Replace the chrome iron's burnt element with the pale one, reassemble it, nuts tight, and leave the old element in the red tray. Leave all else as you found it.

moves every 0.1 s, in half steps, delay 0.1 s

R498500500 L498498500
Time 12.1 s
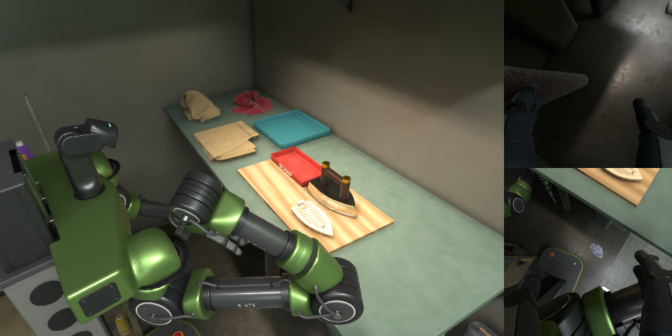C534 R471642385525591534590491457126t500425646i512574647m488574647e537646351 L493794547533595502439523424126t500575645i512426647m488426647e426721499

L495506491500496498500
L489518476500490498500
R496498497 L478532456501482496500
R496498497 L467542438501474494500
L451544424499468492500
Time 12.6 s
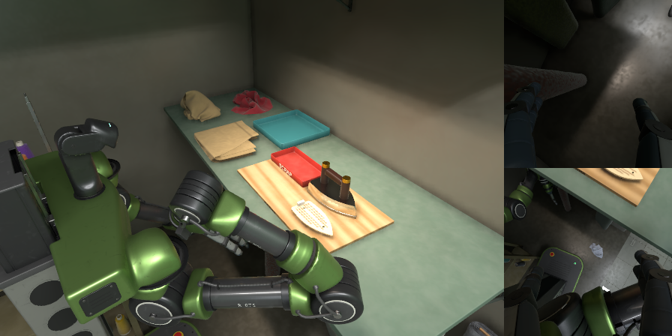C534 R471642385525591533590491457126t500425646i512574647m488574647e537646351 L491797542533594505444524420126t500575645i512426647m488426647e423726495

L438540416497464492500
L428530413495462493500
L420522413493462495500
L416512415492462497500
L411504418490462499500
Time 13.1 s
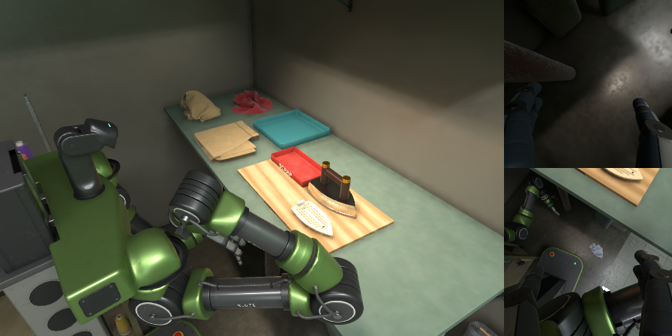C534 R471642385525591533590491457126t500425646i512574647m488574647e537646351 L478805525536593512469524408126t500575645i512426647m488426647e404744476

L409496420490462501500
L408490422488464500500
L410484424488464502500
L410478426488464502500
L412474428485464504500
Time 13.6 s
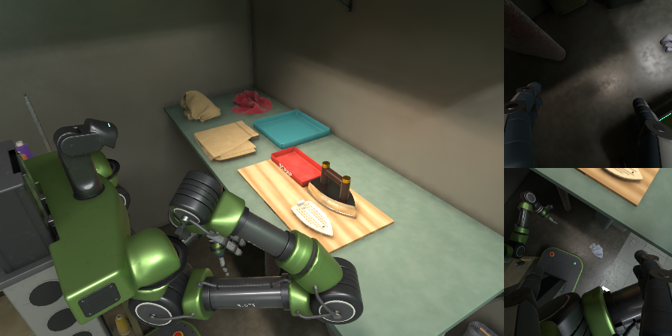C534 R471642385525591533590491457126t500425646i512574647m488574647e537646351 L459803508532594514495516401126t500575645i512426647m488426647e384751457

L413470431485464504500
L426472441487470504500
L440476453489476504500
L462484470493484503500
L480490485
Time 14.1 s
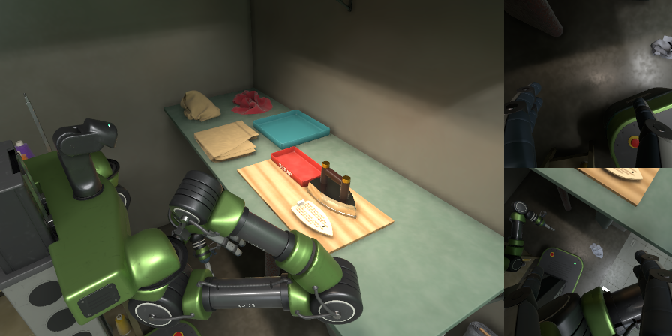C534 R471642385525591533590491457126t500425646i512574647m488574647e537646351 L443798495526596512517508402126t500575645i512426647m488426647e370751441

L491496495
hold
hold
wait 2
R498494500 L500494500
R498486500e500486502 L500486500e502486502
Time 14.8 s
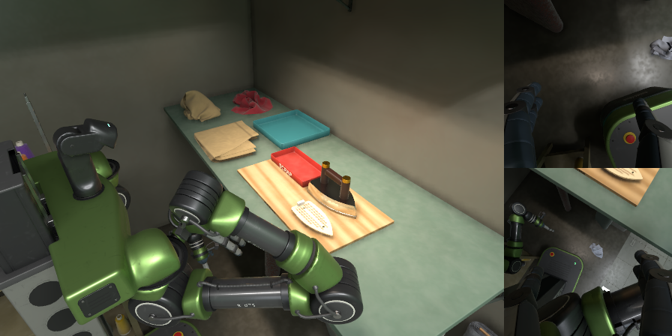C534 R471642385525591534590491457126t500425646i512574647m488574647e537646351 L441797494525596512520507402126t500575645i512426647m488426647e368751439

R498474500e500476502 L500476500e502474500
R496464499e502464502 L500464500e500462500
R496454499e499456504 L498456500e500454500
R496444499e499446504 L498444500e502450500
R498434500e499438504 L498436500e502448502
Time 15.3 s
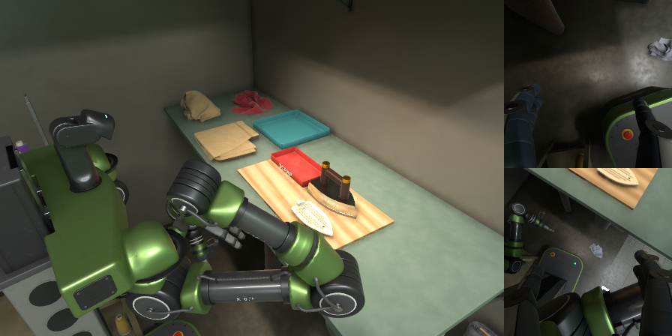C534 R471635385525591533590491457126t500425646i512574647m488574647e537641351 L441790494525596512520507402126t500575645i512426647m488426647e368746439

R498438500e499442504 L498438500e502448502
R498442500e500444502 L500440500e502448502
R496446499e500448502 L500444500e502448502
R496448499e500450502 L500448500e502448500
R496448499e500450502 L498448500e500448500
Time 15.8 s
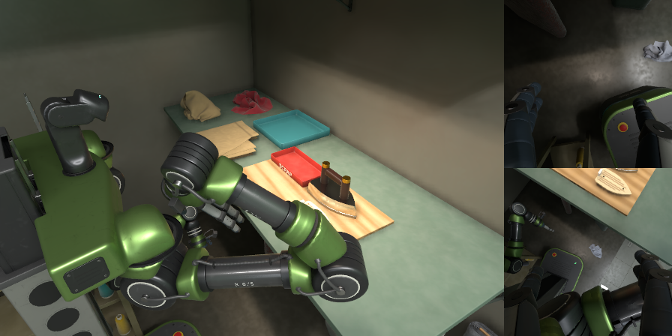C534 R471622385525591533590491457126t500425646i512574647m488574647e536628352 L441777494525596512520507402126t500575645i512426647m488426647e368734439

R498450500e502452502 L498450500e500448500
R498448500e501450504 L498448500e500448500
R498448500e501450504 L498448500e502448500
R496446499e499446504 L498446500e502448500
R496446499e500448502 L498448500e502448500
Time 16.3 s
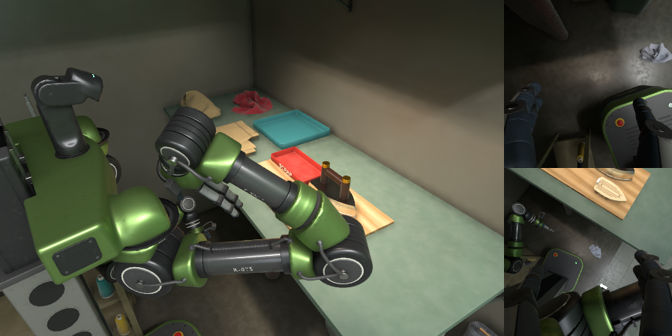C534 R471611385525591533590491457126t500425646i512574647m488574647e537617352 L441767494525596512520507402126t500575645i512426647m488426647e368723439

R496448499e500450502 L498448500e502448500
R498446500e500448502 L498448500e502448502
R498448500e501450504 L498448500e502448502
R498446500e499448504 L500446500e502448502
R496450499e502450502 L500448500e502448502
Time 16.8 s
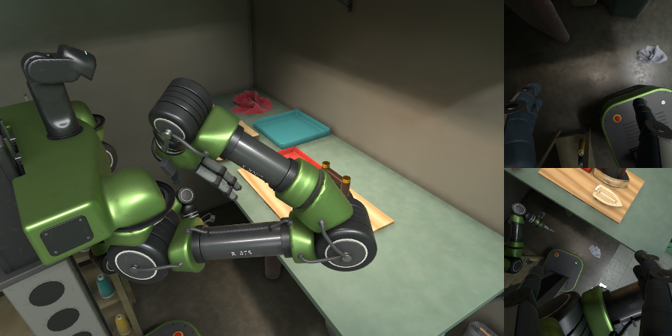C534 R471600385525591533590491457126t500425646i512574647m488574647e536606351 L441756494525596512520507402126t500575645i512426647m488426647e368712439

R496448499e500450502 L498448500e502448500
R496448499e500450502 L498448500e502448500
R496448499e501450504 L498448500e500448500
R496446499e501448504 L498448500e502448500
R496448499e501450504 L498448500e502448500
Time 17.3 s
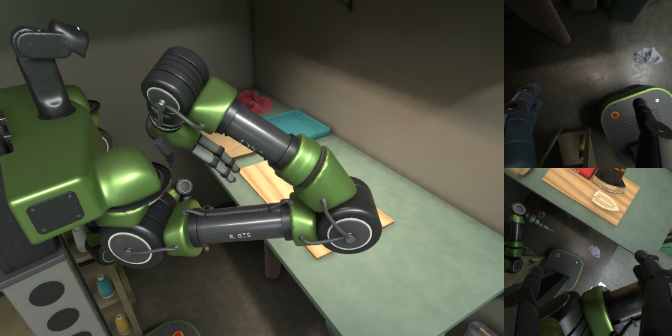C534 R471589385525591533590491457126t500425646i512574647m488574647e537595351 L441744494525596512520507402126t500575645i512426647m488426647e368701439

R498446500e500448502 L498448500e502448500
R498448500e502450502 L498448500e502448500
R498448500e502450502 L498448500e502448500
R496452499e501454504 L498452500e502448500
R496460499e502460502 L498460500e500448500
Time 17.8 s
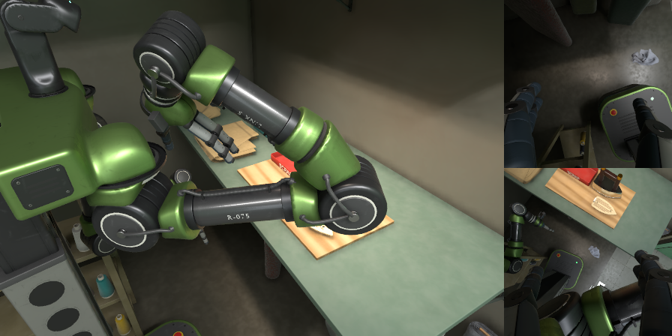C534 R471578385525591533590491457126t500425646i512574647m488574647e537584351 L441734494525596512520507402126t500575645i512426647m488426647e368690439

R496470499e502470502 L498470500e500458500
R496482499 L498482500
hold
hold
hold
R498494500 L498496502
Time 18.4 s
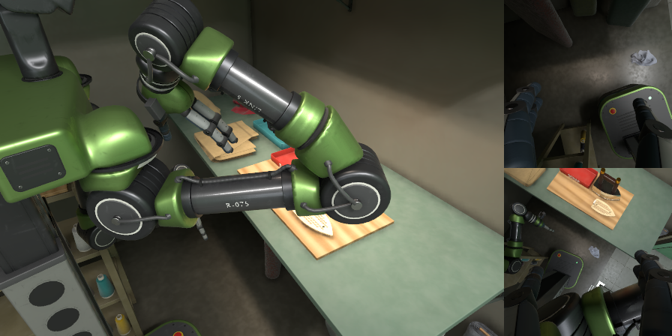C534 R471574385525591533590491457126t500425646i512574647m488574647e537578351 L441729494525596512520507402126t500575645i512426647m488426647e368683439

R496488499e501492504 L498490500e502492502
R496480499e501482504 L498480500e502480502
R496470499e501472504 L498470500e502468502
R496460499e501462504 L498460500e502458502
R496450499e501452504 L498450500e502452502
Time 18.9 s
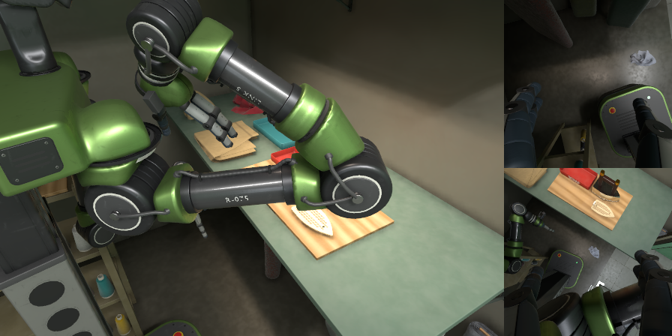C534 R471570385525591533590491457126t500425646i512574647m488574647e537575351 L441725494525596512520507402126t500575645i512426647m488426647e368680439

R496440499e499444504 L498440500e502448502
R496434499e499438504 L498434500e502448502
R498438500e499442504 L498438500e502448502
R498444500e499446504 L498444500e502448502
R496446499e501448504 L498446500e502448502
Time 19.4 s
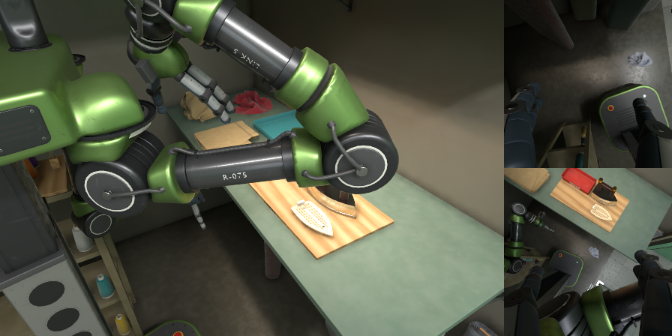C534 R471558385525591533590491457126t500425646i512574647m488574647e537564351 L441713494525596512520507402126t500575645i512426647m488426647e368670439

R496446499e499448504 L500446502e502448502
R496444499e499446504 L498444502e502448502
R496446499e500448502 L498446500e502448502
R496448499e502450502 L498448500e500448500
R496448499e501450504 L498448500e502448500
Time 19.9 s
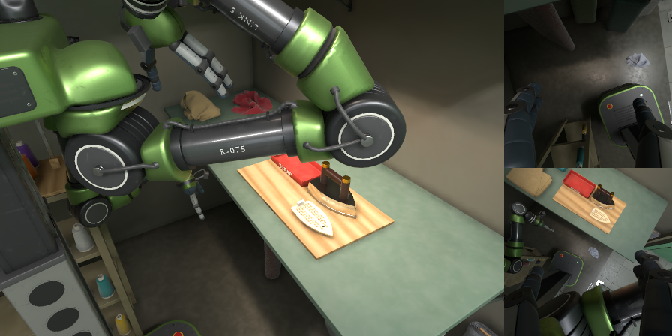C534 R471546385525591533590491457126t500425646i512574647m488574647e536552351 L441702494525596512520507402126t500575645i512426647m488426647e368659439

R496448499e501450504 L498448500e502448500
R496448499e501450504 L498448500e502448500
R496446499e501448504 L498446500e502448500
R496448499e501450504 L498448500e502448500
R496446499e501448504 L498446500e502448500
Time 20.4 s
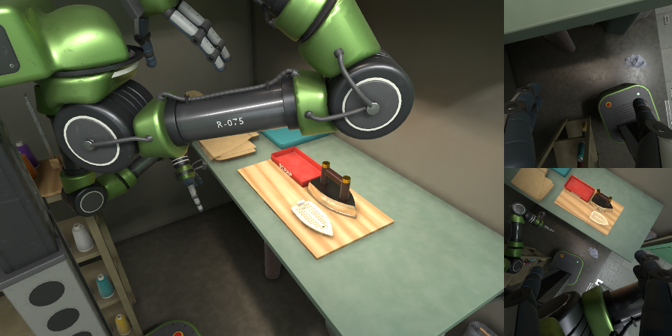C534 R471535385525591533590491457126t500425646i512574647m488574647e536541351 L441691494525596512520507402126t500575645i512426647m488426647e368647439

R496448499e501450504 L498448500e502448500
R496448499e501450504 L498448500e502448500
R496448499e501450504 L498448500e502448500
R496448499e501450504 L498448500e502448500
R496446499e499448504 L498446500e502448500
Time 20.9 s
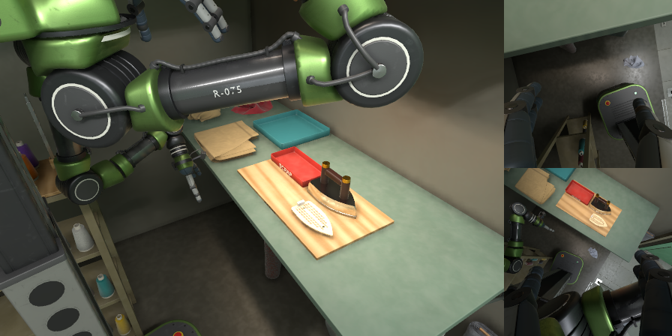C534 R471524385525591533590491457126t500425646i512574647m488574647e536530351 L441680494525596512520507402126t500575645i512426647m488426647e368636439

R496448499e502450502 L498448500e502448500
R496446499e500448502 L496446499e502448500
R496446499e501450504 L496448499e502448500
R496448499e501450504 L496448499e502448500
R496450499e501452504 L498450500e502448502
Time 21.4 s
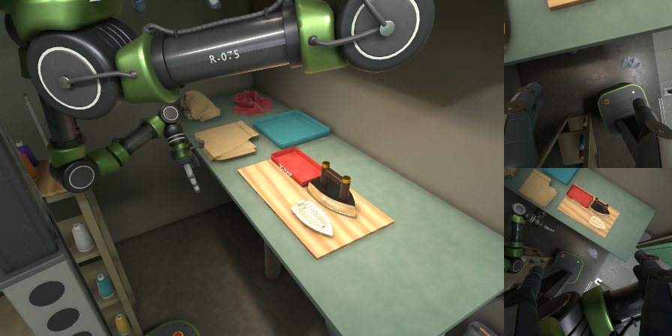C534 R471513385525591533590491457126t500425646i512574647m488574647e536519351 L441669494525596512520507402126t500575645i512426647m488426647e368625439

R496456499e501458504 L498456500e502448500
R496464499e501466504 L498464500e500452500
R496474499 L498476500e500466500
hold
hold
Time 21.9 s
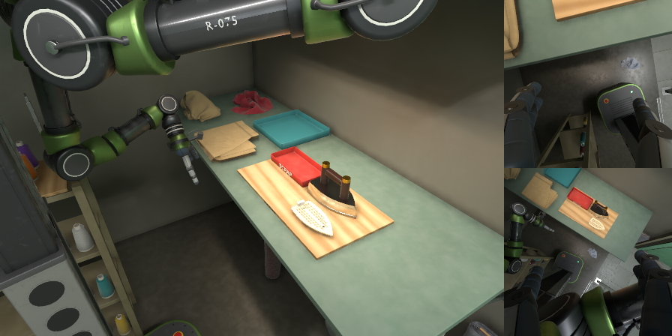C534 R471506385525591533590491457126t500425646i512574647m488574647e537510351 L441661494525596512520507402126t500575645i512426647m488426647e368615439

hold
hold
R500492512509498509500t500508500i500492500m500492500 L499472504503496494500
R502484527517496519500t500512500i500488500m500488500 L503446507506492489500
R510476542528496530500t500511500i500489500m500489500 L514414516509486481500
R519468551535496538500t500510499i500490499m500490499 L523392524511482477500
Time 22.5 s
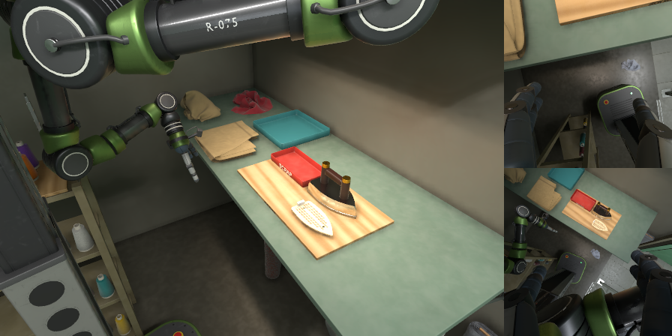C534 R472504387520590537591497458117t500432646i512566647m488566647e537513352 L442657494527595514522508403126t500575645i512426647m488426647e367614438

R531462563545496549500t500511500i500489500m500489500 L532378533514478474500
R542456573552498556500t500511500i500489500m500489500 L537372538512478471500
R555456577556500561500t500512500i500488500m500488500 L539374540513480470500
R568458577557502563500t500511500i500489500m500489500 L539374540513480470500
R576466574555506563500t500511500i500489500m500489500 L539374540511482469500
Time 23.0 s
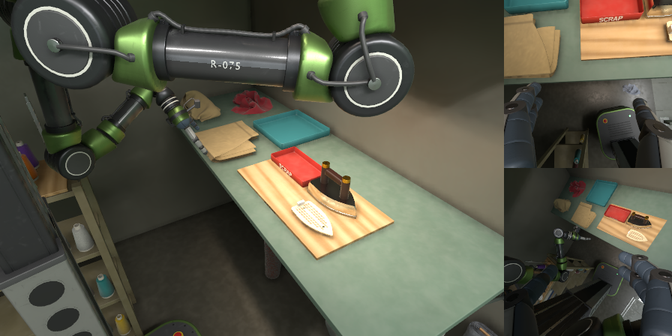C534 R478496401489576564585541466084t500449646i512550647m488550647e536539357 L449632501541587527537511408126t500575645i512426647m488426647e369615440

R584474573553510562500t500511500i500488500m500488500 L538376542510482471500
R592488572553514564500t500512500i500488500m500488500 L540376542508484471500
R601502571551518566500t500512500i500488500m500488500 L540376542508484471500
R605520572549522568500i500493500m500493500 L542376543508486471500
R605536570545524567500t500510497i500492498m500492498 L542376543508486471500
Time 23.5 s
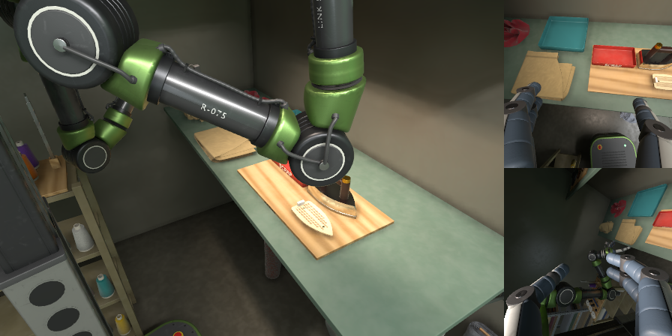C534 R497491417467533588552585487050t500466646i512533647m488533647e522573366 L458606510554575539551508414126t500575645i512426647m488426647e377615450

R603556568540526569500t500504500i500496500m500496500 L540376542508488471500
R599574567538528570500t500510497i500492498m500492498 L539380540508488473500
R592592564534530572500t500521492i500483495m500483495 L531398535505490479500
R582606561528532571500t500504499i500496499m500496499 L524420526505494482500
R573622553524534572500t500492503i500505502m500505502 L514450514
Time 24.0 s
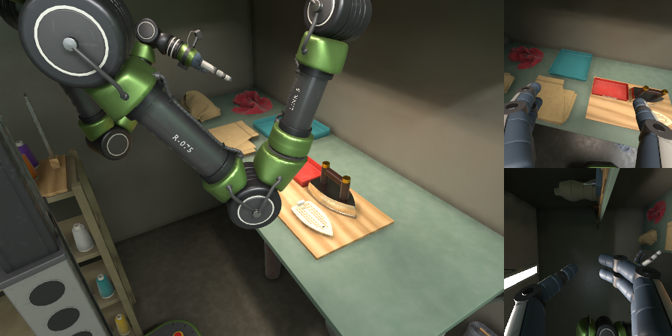C534 R520502433479490597502599511022t500482642i512520645m488520645e492601372 L467581519563561548560502420126t500575645i512426647m488426647e388613464

R564632548519536574500t500487505 L505476505501498494500
R553642538515536573500
R544646529512536570500
R536648519508534568500
R530650513504534567500
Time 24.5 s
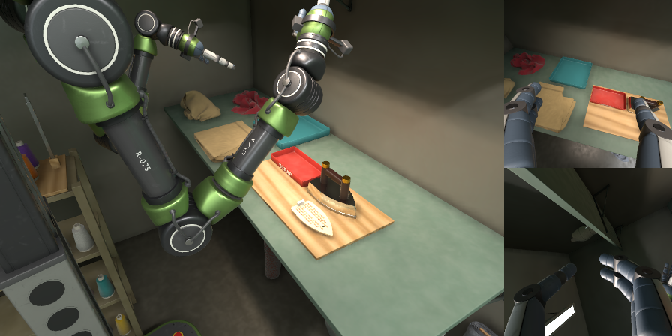C534 R534529443514473595457585530034t500474645i512525646m488525646e458614368 L470574521565558550561499421126t500575645i512426647m488426647e391612468

R525652508502534567500
R520654501500532567500 L498498500
R515656496499532564500
R509660491495532564500
R504660488493532564500
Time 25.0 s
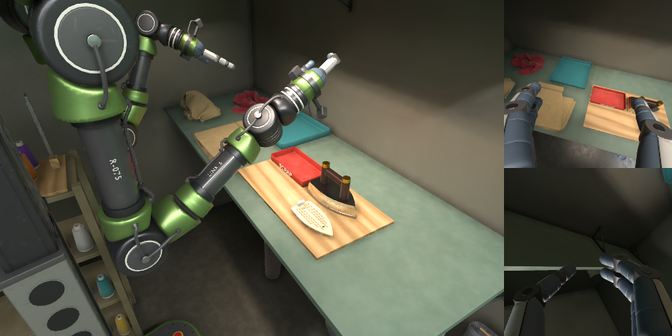C534 R541562444547486587431556546034t500474645i512525647m488525647e438615358 L469574522565558550561499421126t500575645i512426647m488426647e391612468

R498662486491532563500
R492660485491532563500
R486658484489530563500
R478656483487530563500
R470654481485530562500
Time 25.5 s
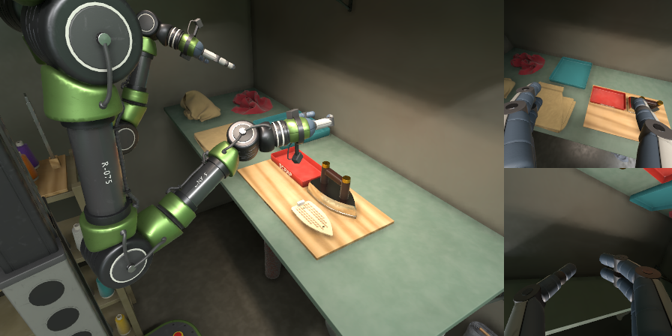C534 R541596442565517574424525560034t500474645i512525647m488525647e433614351 L469574522565558550561499421126t500575645i512426647m488426647e391612468

R466640485484530556500
R464622487484526550500
R467594489486520540500
R473568492489514531500
R482540495493510519500
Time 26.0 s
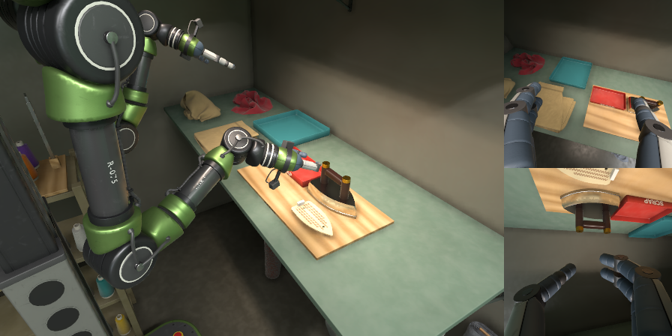C534 R535626438565550557432503573034t500474645i512525647m488525647e436614351 L469574522565558550561499421126t500575645i512426647m488426647e391612468

hold
R496504497
hold
hold
hold
hold
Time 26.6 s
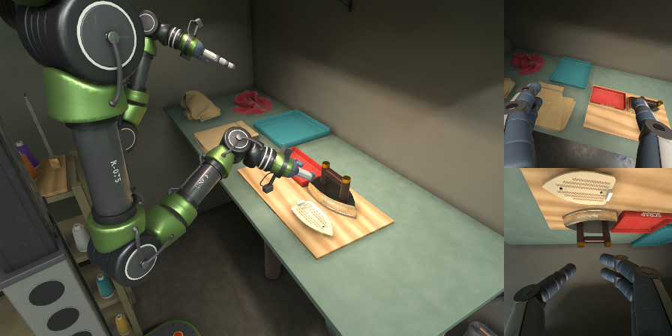C534 R533631438563557553435500576034t500474645i512525647m488525647e437615352 L469574522565558550561499421126t500575645i512426647m488426647e391612468

R498498498
L497498495
R499498496
hold
R498498498 L498498498
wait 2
B504499500
B514498500
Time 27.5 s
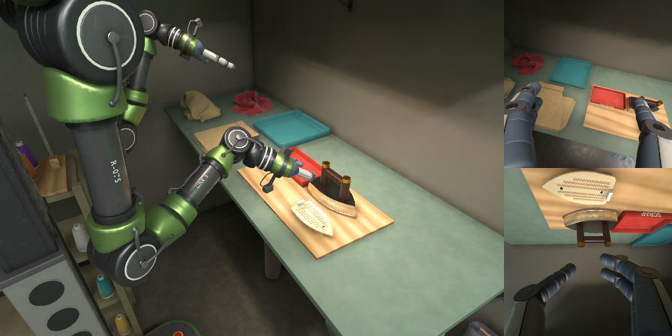C534 R533631437563557553435500576034t500474645i512525647m488525647e437615352 L469574521565558550561499421126t500575645i512426647m488426647e391612468

B527496500
B538494500
B542492500
B540493501
B530495501
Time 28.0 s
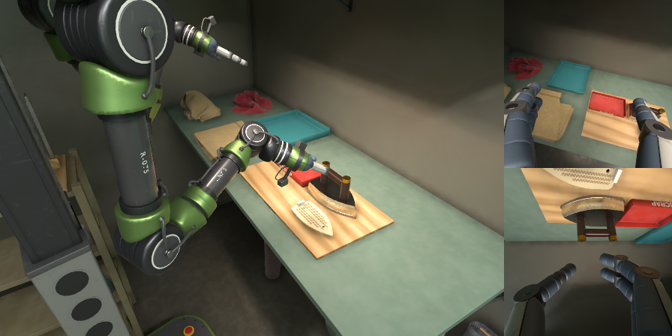C534 R546631445563557553435500576034t500474645i512525647m488525647e451615360 L482574529565557550561499421126t500575645i512426647m488426647e405612476

B516498500
hold
hold
hold
hold
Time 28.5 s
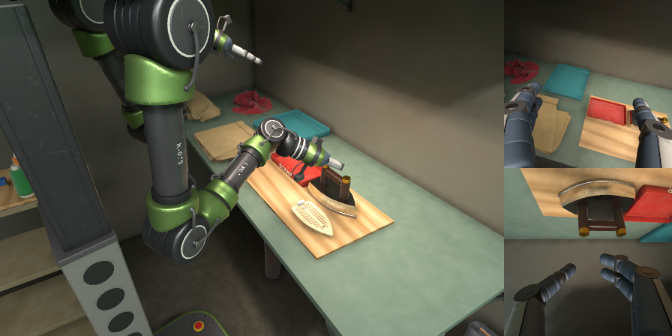C534 R553631448563557553435500576034t500474645i512525647m488525647e457614362 L490574532565557550561499421126t500575645i512426647m488426647e412612479

hold
hold
hold
hold
hold
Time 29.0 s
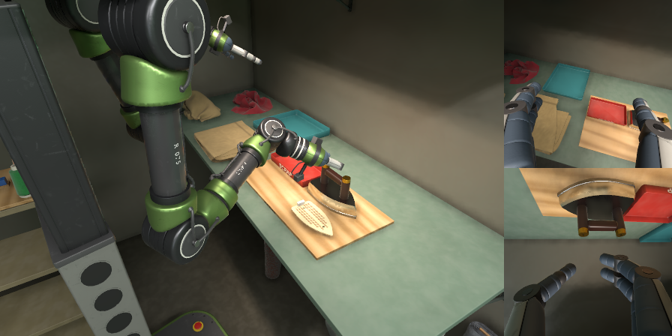C534 R555632450562557553435500576034t500474645i512525647m488525647e458615364 L491575534565558550561499421126t500575645i512426647m488426647e412612480

hold
hold
hold
R502498500
R500482500497500504500
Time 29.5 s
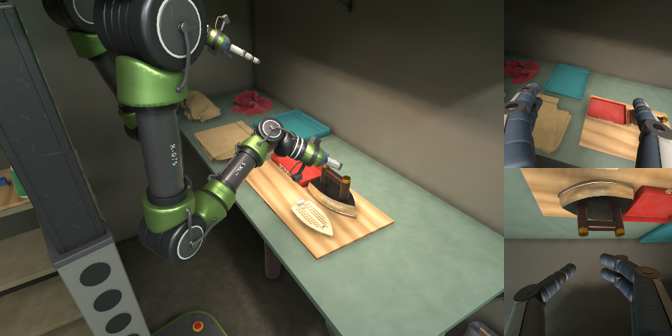C534 R553631449563557553435500576034t500474645i512525647m488525647e458615364 L490574533565558550561499421126t500575645i512426647m488426647e412612480

R500464500495500509500
R504466503487502518500
R511480508479502529500
R518498515474504537500
R523512520472504538500
